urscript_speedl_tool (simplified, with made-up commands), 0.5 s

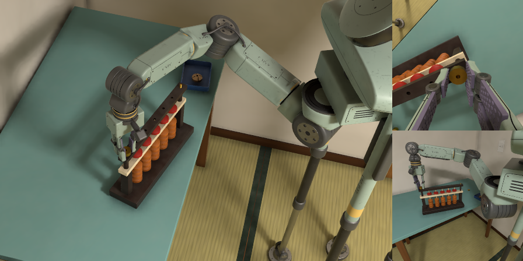R -96 1329 1083, 0 100 0, -81 0 -58, 25. Base. Camera 2300, 5 75 66, 100 -7 0

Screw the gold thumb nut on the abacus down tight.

speedl(in_tool([0.000, 0.000, 0.000, 0.00, 0.01, 2.03]), a=5)
rq_move(213)
set_base([0.000, 0.000, 0.000])
